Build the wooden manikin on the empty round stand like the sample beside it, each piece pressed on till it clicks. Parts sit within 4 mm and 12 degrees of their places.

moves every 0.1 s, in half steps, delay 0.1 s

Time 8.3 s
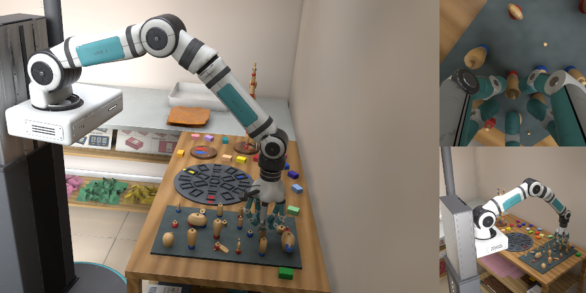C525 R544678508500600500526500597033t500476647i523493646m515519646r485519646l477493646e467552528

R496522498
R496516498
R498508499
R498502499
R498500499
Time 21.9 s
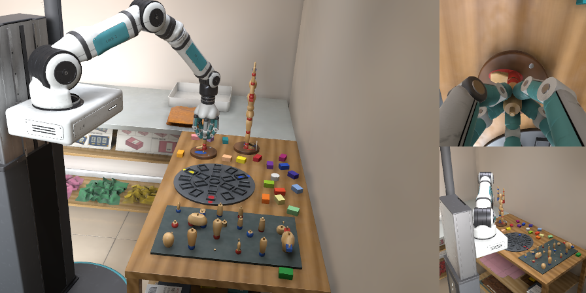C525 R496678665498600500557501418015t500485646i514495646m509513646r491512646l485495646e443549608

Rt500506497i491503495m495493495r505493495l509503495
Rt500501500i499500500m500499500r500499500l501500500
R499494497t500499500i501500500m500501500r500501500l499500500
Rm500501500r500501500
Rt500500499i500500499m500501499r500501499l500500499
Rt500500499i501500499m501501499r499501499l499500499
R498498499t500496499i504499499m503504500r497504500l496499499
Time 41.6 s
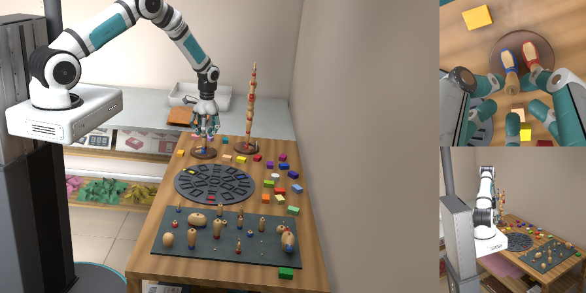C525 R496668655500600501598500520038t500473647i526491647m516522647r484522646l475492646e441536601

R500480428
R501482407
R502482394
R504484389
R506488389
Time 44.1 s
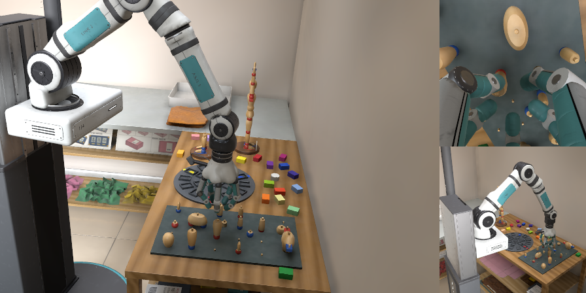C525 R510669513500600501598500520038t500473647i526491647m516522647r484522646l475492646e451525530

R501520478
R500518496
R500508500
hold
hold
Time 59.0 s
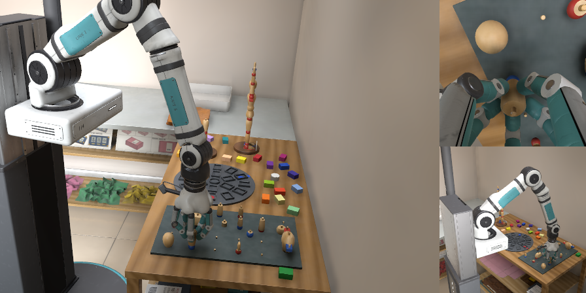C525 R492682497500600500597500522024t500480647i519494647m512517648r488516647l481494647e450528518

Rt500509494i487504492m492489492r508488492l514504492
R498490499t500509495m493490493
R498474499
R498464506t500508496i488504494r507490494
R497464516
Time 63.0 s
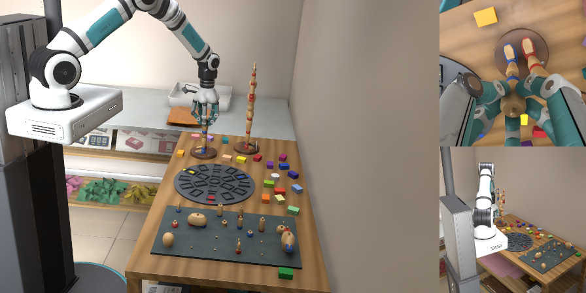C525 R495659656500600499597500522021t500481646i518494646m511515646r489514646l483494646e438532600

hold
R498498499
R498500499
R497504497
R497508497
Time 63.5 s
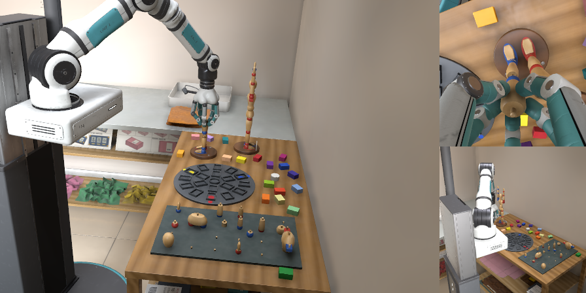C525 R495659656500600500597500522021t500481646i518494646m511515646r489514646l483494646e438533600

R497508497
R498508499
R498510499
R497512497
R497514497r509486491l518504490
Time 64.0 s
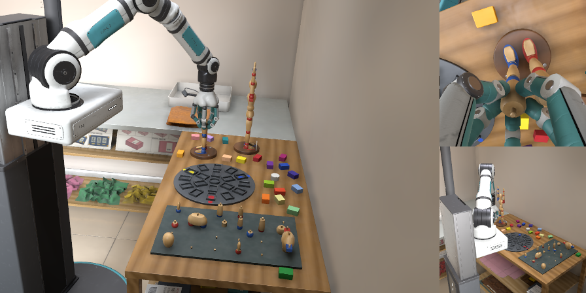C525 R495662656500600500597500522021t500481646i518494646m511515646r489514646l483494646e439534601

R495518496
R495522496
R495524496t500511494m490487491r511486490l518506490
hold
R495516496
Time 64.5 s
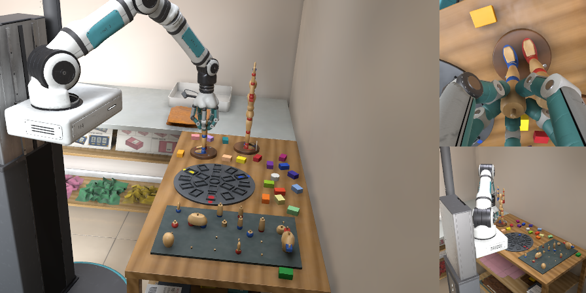C525 R495663656501600500597499522021t500481645i518494646m511515645r490514646l483495646e439535601

R497502497
R499494497
R498492499
R496490498
hold
hold
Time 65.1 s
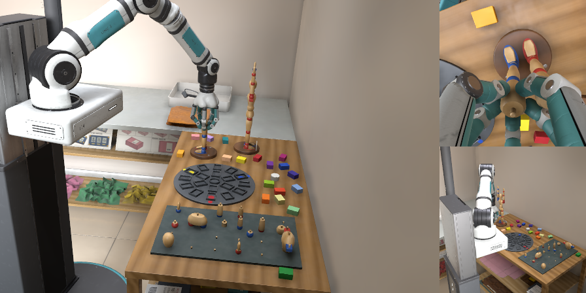C525 R495663656500600499597500522021t500481646i518494646m511516646r490515646l483495647e439534601

Rt500509496i487505493m493489493r508489493l514504492
R498492499t500503499i495502498m497496498r503496498l505502498
Rt500499500i501500500m500501500r500501500l499500500
R498494499
Rt500499499m500500499r500500499
Ri501500499m501500499r500500499l500500499
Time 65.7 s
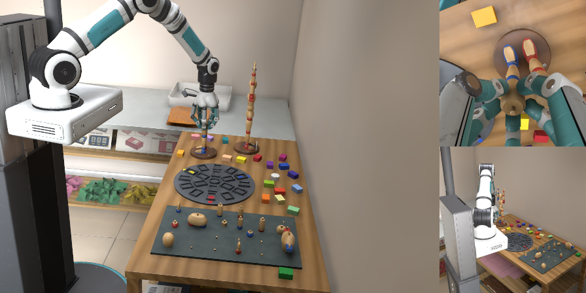C525 R495662656500600500597500522025t500479646i520493646m512517646r489516646l480494647e439534601

Rt500497499i503499499m502502499r498502499l498499499
Rt500493500i507498500m505506500r495507500l492497499
Rt500490501i510497501m507509501r493509501l488496500
Rt500488501i511497501m508510501r492510501l487496500
Rt500488501i511497500m508510501r492510500l488496500
Rt500489500i511497500m507509500r493510500l490496500
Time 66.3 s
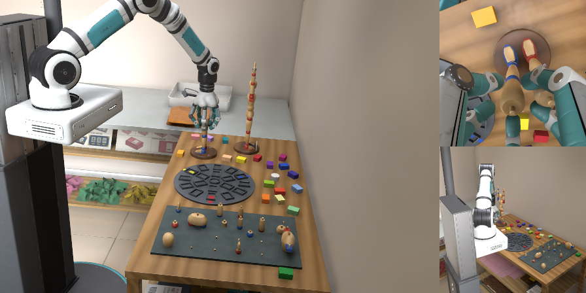C525 R495662656500600500597500522049t500467646i531490647m519526646r481526647l469490646e439534601

Rt500493500m504506500r495507500
hold
Ri502499500
hold
R497494497
R497478497
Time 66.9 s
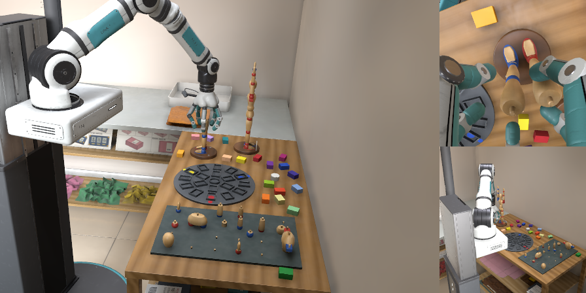C525 R495662656500600500597500522067t500458646i540487647m524533646r475534647l460487646e439534600

R498462499
R499454497
R498454490
R499464467500496500500
R499476441500490500500
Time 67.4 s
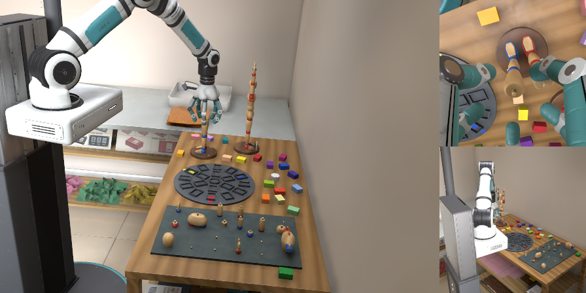C525 R495652654500600500597500523067t500458646i540487647m524533646r475534647l460487646e436527596

R500484419500480500500
R500486409500472500500
R498492410498468499500
R498496414498466499500
R498500419500464500500
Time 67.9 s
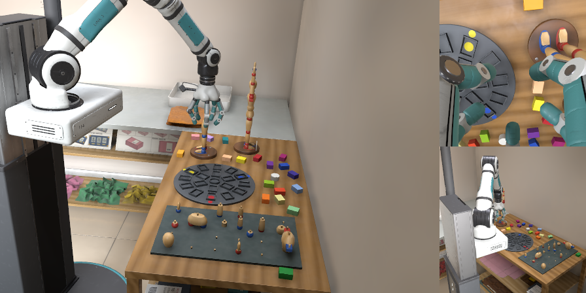C525 R496649632501600500589500545067t500458646i540487647m524534646r475534647l460487646e435517585

R500502419500464500500
R498504419499464502500
R498506419497464501500
R498508419498464499500
R498510419500464500500
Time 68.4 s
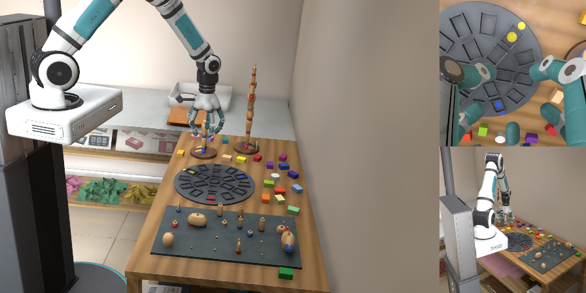C525 R496651610500600500569500572067t500458646i540487647m524534646r475534647l460487646e435513575

R498512419500464500500
R498512419500462500500
R498514419498462499500
R498516419498464499500
R497516420500464500500
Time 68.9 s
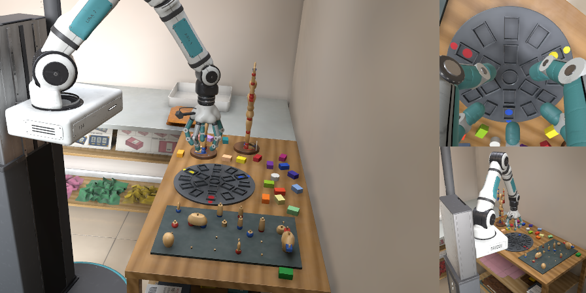C525 R496655588500600500540500592067t500458646i540487647m524534646r475534647l460487646e437512566

R497516420500464500500
R497518420500464500500
R497520420498464499500
R497522420498464499500
R496522422500464500500
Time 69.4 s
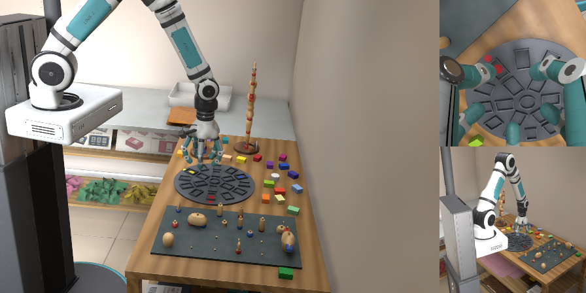C525 R496660566500600500506500600067t500458646i540487647m524534646r475534647l460487646e441513556

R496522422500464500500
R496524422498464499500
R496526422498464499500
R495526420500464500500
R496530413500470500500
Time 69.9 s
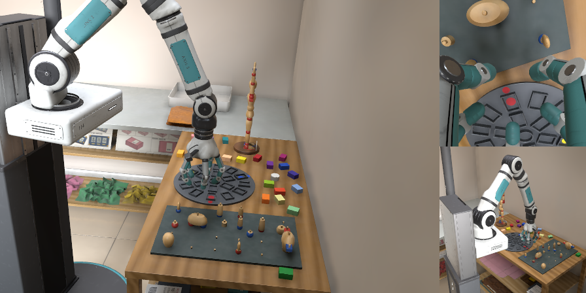C525 R495667545500600500472500596067t500458646i540487647m524534646r475534647l460487646e446517545

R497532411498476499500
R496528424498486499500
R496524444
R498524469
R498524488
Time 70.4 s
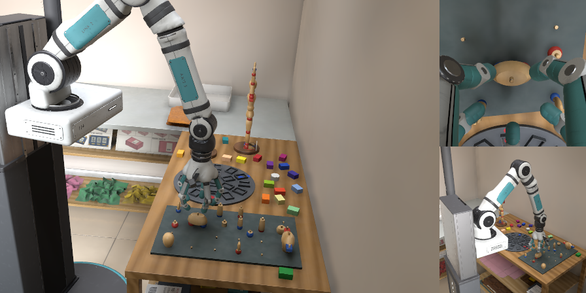C525 R495676525500600500459500591067t500458646i540487647m524534646r475534647l460487646e450523535

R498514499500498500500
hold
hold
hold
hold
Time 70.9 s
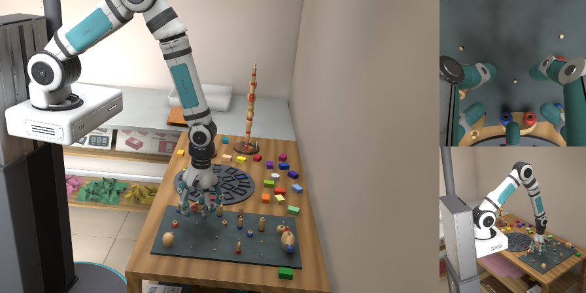C525 R495678525499600500458500591067t500458646i540487647m524534646r475534647l460487646e452524534

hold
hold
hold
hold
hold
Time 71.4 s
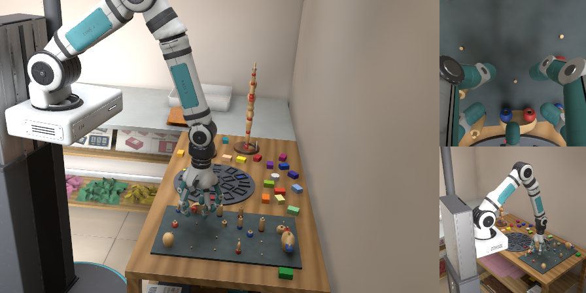C525 R495678525499600500458500591067t500458646i540487647m524534646r475534647l460487646e452524534

hold
hold
R499484508
R499472523500498500500
R502474551500494500500
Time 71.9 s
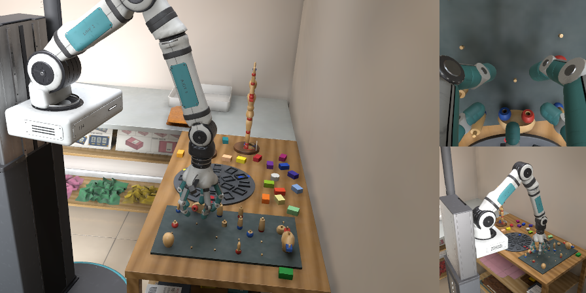C525 R495676526500600500458500591067t500458646i540487647m524534646r475534647l460487646e450522536

R503482573500490500500
R505500579500490500500
R504516567501490498500
R503522543
R500518520
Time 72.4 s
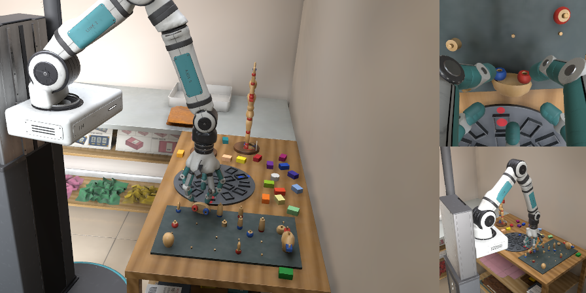C525 R497676545500600499450500587068t500458646i540487647m524534646r475534647l460487646e452523547

R499510506
hold
hold
hold
R498484499t500503500i497501500m498498500r502497500l503501500
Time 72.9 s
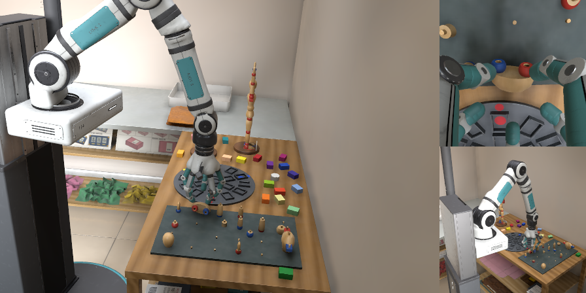C525 R497678546500600500450500587068t500458646i540487647m524534646r475534647l460487646e453524547

R498470499t500505500i495502500m498497500r503496500l504502500
R498470499497504501500m498497500r503496500l504502500
R498480499495510502500t500505500i495502500m498497500r503496500l504502500
R500490500491516501500m498497500l504501500
R499494502489520500500t500503499i495501499m497496499r503496499l505501499
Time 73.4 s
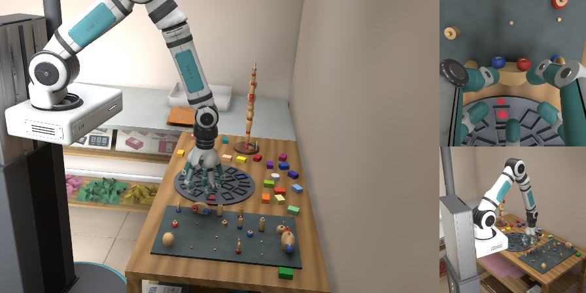C525 R497673546499600495458504591055t500465646i533489647m521529646r479529647l466489646e449520549

R499496502489522500500t500501500i499500500m500500501r501499500l501500500
R499496502489522500500i498500500m500499500r501499500l501500500
R499496502487522499500t500505499i492502498m496494498r505494498l507502498
R499496502487524499500t500500501i501500500m499499500r499500500l500500501
R498498504487524499500
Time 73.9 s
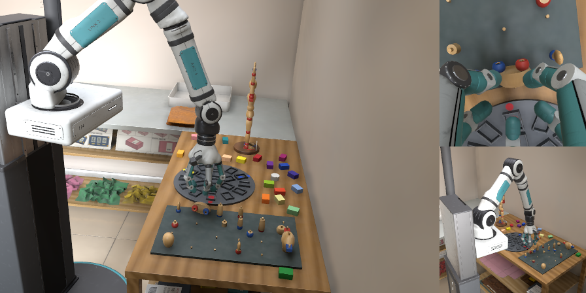C525 R497672547497599484479515597047t500468646i529490646m519526646r482525646l470490646e450521553

R499500502488522497500t500497501r497503501l496499501
R501500503488522497500
R501500503486522496500
R498500504486522496500
R498500504487522494500
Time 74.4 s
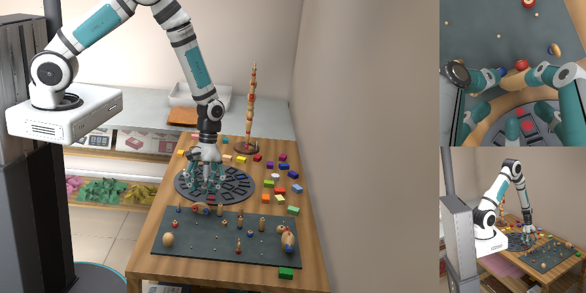C525 R498673548496596474498526597052t500465647i533490646m520527646r480527646l467489646e451523557

R499500502487522494500
R499502502489520495500
R498510499493516497500
R496520498496508498500
R498526499498504499500
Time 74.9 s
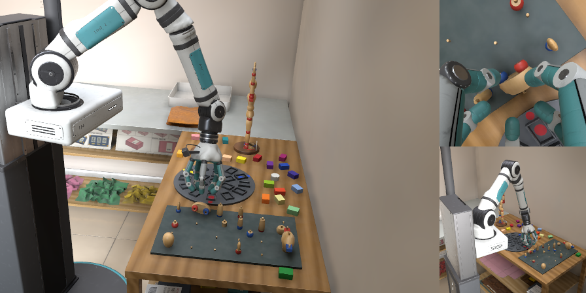C525 R498675548495594467514534593052t500465647i533489646m520527646r480527646l467489646e454526560

R498526499
R498514499
hold
R498498499
hold
Ri505498500m498497501r502498501l496499500
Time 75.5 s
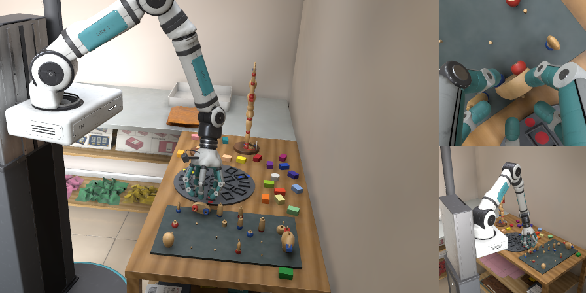C525 R498679548494594466515534593052t500465647i533489646m520527646r480527646l467489646e456529561

Rl492498502
Ri505498500l492498502
Ri505498501m498497501r502497501l492497502
Ri506498500m498497500l492497501
Rm498497500r502497500l492497501
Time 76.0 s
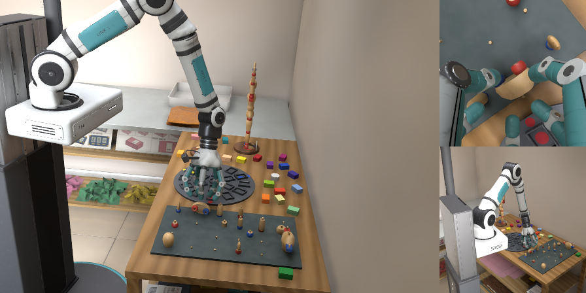C525 R498679548494594466515534593046t500465647i540487647m517524648r482524648l457486649e456529561

Rm497496499r503496499l492497501
Ri501500500m497496499r503496499l492497501
Rm497496499r503496499l492497500
Rr503497499l492497500
Rm499499500l492498500
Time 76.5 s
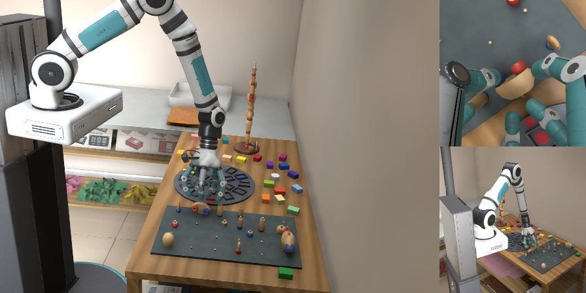C525 R498679548494594466515534593038t500465647i543486646m513518647r486519647l445482650e456529561

Rr501499500l492498500
Rl492498499
hold
Rl492497499
Rl493497499
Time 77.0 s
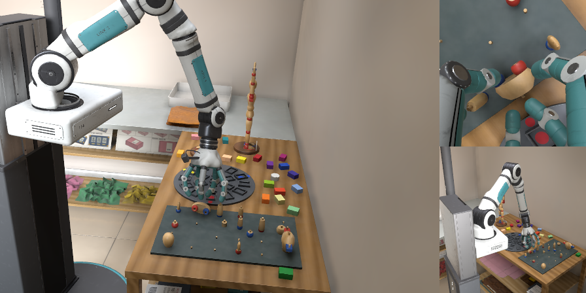C525 R498679548494594466515534593037t500465647i543486646m513518647r487518647l433478649e456529561

Rl494498499
Rl495499500
Rl497499500
Rl497499500
Rl497499500
hold
Rl497499500
Rl497499500
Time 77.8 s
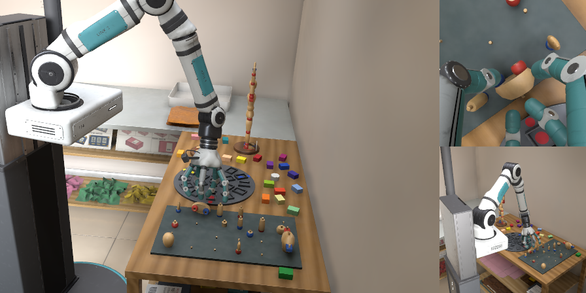C525 R498679548494594466515534593037t500465647i543486646m513518647r487518647l422475648e456529561

Rl497499500
Rl497499499
Rl496499499
hold
hold
Rl498499500
Rl498499500
Rl498499499
Rl498499499
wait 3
R498500499l499500500
R498504499
R499512497
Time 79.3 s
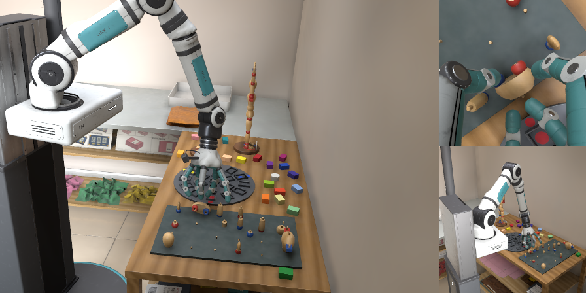C525 R498679548494594466515534593037t500465647i543486646m513518647r487518647l414472646e456529561

R499520497
R498524499
R498524499
R498524499
R496522498
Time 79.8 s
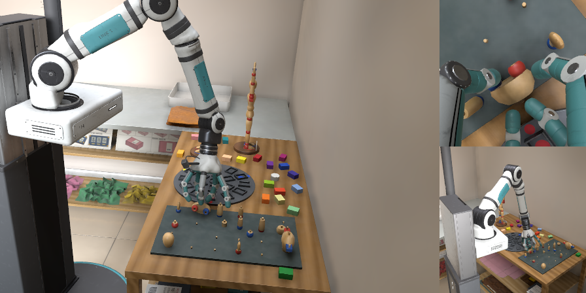C525 R498686548494594466514534593037t500465647i543486646m513518647r487518647l414472646e460535561

R496520498
R498518499
R500510500
R498502499
hold
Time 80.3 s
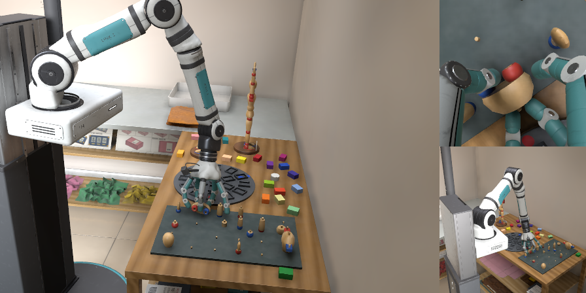C525 R498690548494594466515534593037t500465647i543486646m513518647r487518647l414472646e462538562

hold
Rt500506501i496501501m498497500r502497500
Ri497501501
Rt500507500i496501501m498497500
Rt500506499i495502500m498497500r502497500
Ri495502500m498497500r502497500
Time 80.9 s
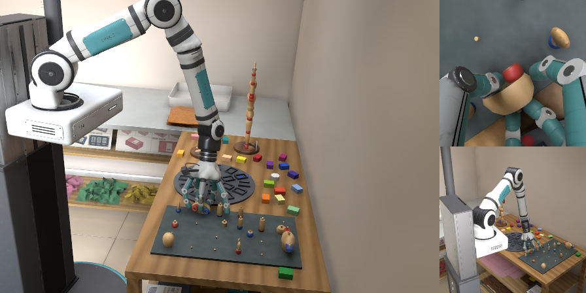C525 R498690548494594466515534593027t500473647i539487648m511515647r489515647l414472646e461538562

Rt500504499i495502499m498497500r502497500
Rt500505498i494502499
Rt500506498i493501499m499497500r502497500
Rt500507497m499496500
Rt500508497i492500498m500496500
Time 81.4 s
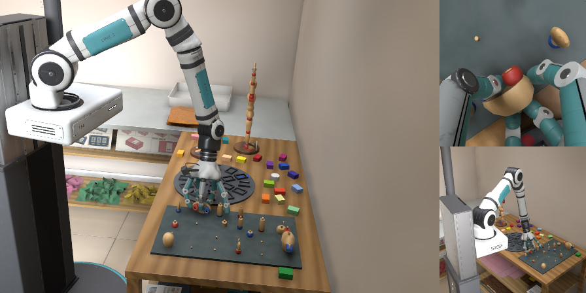C525 R498690548495594466515534593024t500475647i536489648m510515649r490515648l414472646e461537562

R496500498500502500500i492500498r501498500
Rt500508497m501495500
R499500497
R499488497
R497476497t500499500i494501499m500497499
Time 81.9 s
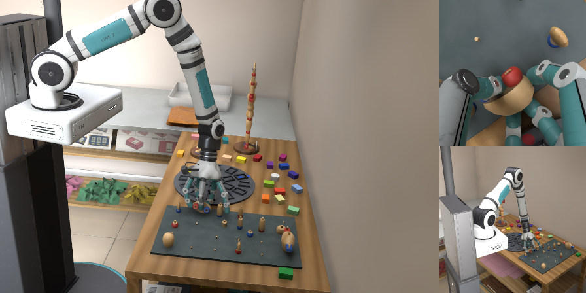C525 R498688548494594466515534593025t500476647i535489648m511515650r490516650l414472646e461537562

R498470499i492501498
R498472499t500498500
R498484499t500501499
R498494499t500503499i492501498
Rt500505499
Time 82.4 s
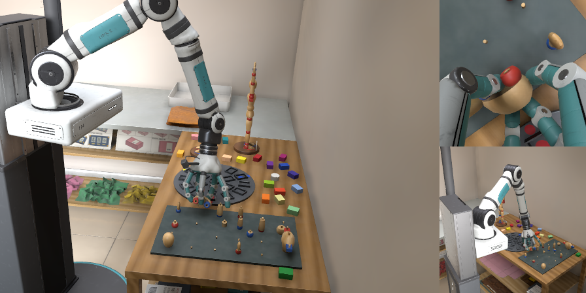C525 R498684548494594466515534593025t500474647i534489648m510514650r489514649l414472646e459533561

hold
R498494499
R498480499
R498464499
R498452499
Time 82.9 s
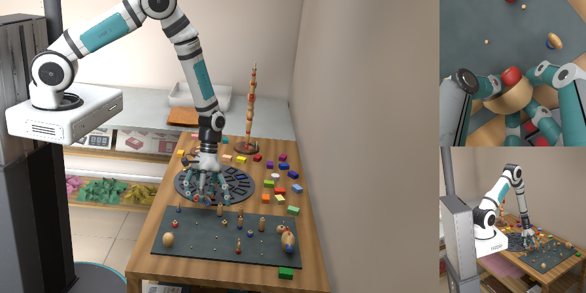C525 R498680548494594466515534593025t500474647i534489648m510514650r489515649l414472646e457530561

R497448503
R491460520501502498500
R488476543501506498500
R485480561502512496500
R482478573503520493500
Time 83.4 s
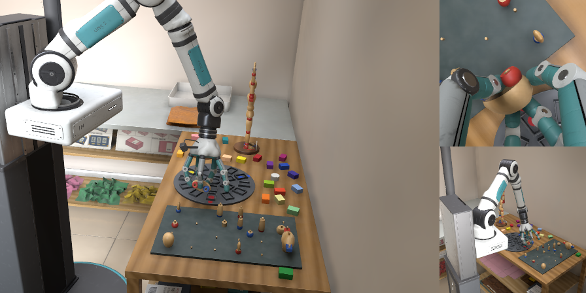C525 R496671557495594467520533592025t500474647i534489648m510514650r489515649l414472646e450523565

R481478570504526491500
R484480563505528489500
R485480559507528490500
R485480559506528492500
R485480559506528492500
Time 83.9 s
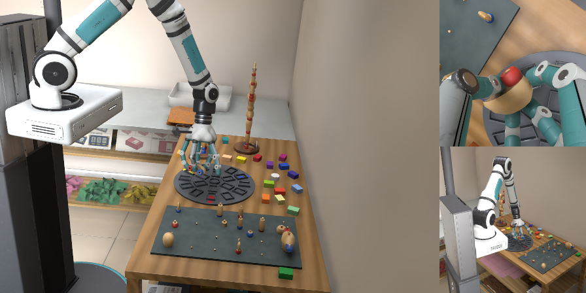C525 R492665577496596473549526583025t500474647i534489648m510514650r489515649l414472646e444519572

R485480561506528492500
R485480561506528492500
R485480559506528492500
R485480559505528493500
R485480559505528493500
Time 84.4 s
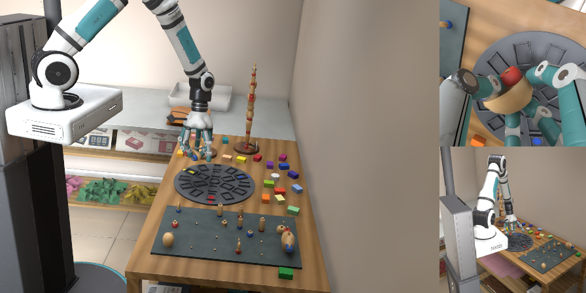C525 R488661592496597478569519570025t500474647i534489648m510514650r489515649l414472646e438517577

R485480559505530493500
R485478559505530493500
R487478560507528494500
R485480559507528494500
R485480559507528494500
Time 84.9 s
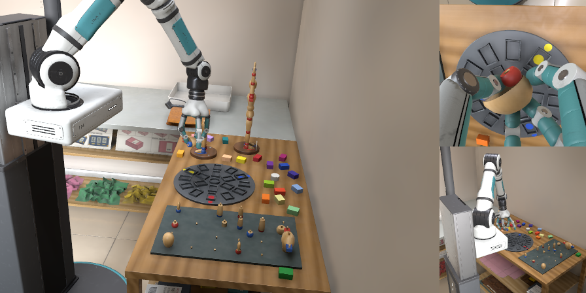C525 R485655611497599484588510546025t500474647i534489648m510514650r489515649l414472646e434515582

R485478559507528494500
R487478560505530493500
R485480559504530495500
R485480559506528496500
R488478558508528497500
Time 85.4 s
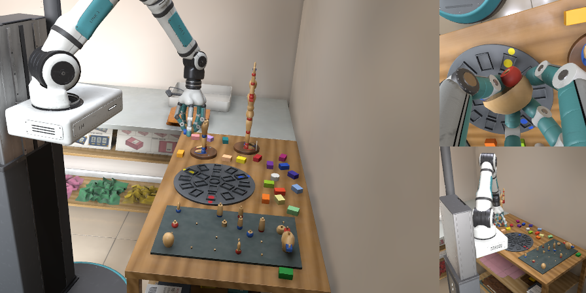C525 R481650628498599489598504521025t500474647i534489648m510514650r489515649l414472646e429515586

R488478558506530496500
R487480560506530496500
R487480560506528496500
R485478559507528499500
R485478559507530499500
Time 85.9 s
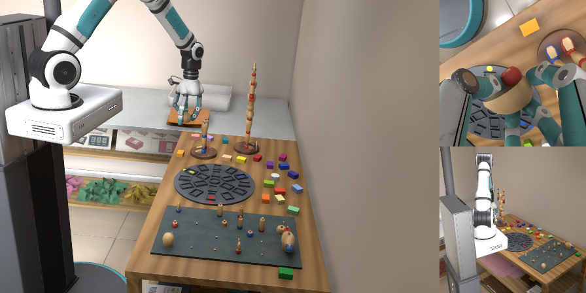C525 R479645643499600494600501496025t500474647i534489648m510514650r489515649l414472646e426515590

R487478560505530498500
R486476568505528498500
R485474574507524499500
R484474572505518498500
R486478564503510499500
